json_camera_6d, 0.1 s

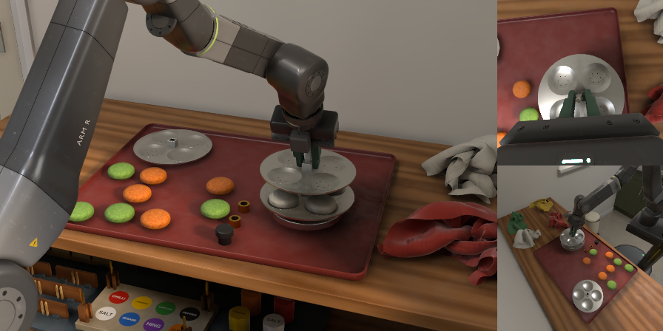R 110 -10 1258, 13 61 78, 95 14 -27, 18. Base. Camera 702, -1 -88 -47
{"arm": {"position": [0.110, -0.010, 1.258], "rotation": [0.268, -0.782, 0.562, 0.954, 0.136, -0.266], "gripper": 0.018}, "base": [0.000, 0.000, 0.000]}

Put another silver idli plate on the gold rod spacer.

{"arm": {"position": [0.109, 0.001, 1.263], "rotation": [0.268, -0.783, 0.562, 0.954, 0.134, -0.268], "gripper": 0.000}, "base": [0.000, 0.000, 0.000]}
